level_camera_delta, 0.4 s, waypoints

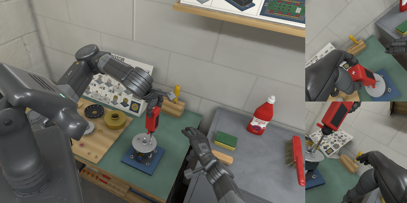R 194 716 579, -23 76 61, -16 -64 75, 96, tips 15 -12 123, 21 106 124, 4 106 125, -13 107 122, -28 104 102. L 42 557 607, 1 100 1, -43 1 -91, 35, tips 10 -19 124, 24 -68 125, 9 -70 125, -10 -43 55, -22 -42 50. Base. Camera 868, 4 64 77, 100 -7 0

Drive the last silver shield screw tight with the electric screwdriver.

R500500500t500500500r500500500 L500487501500500500485t509458485i497517494m497522491r500500500l500500500 B500500500
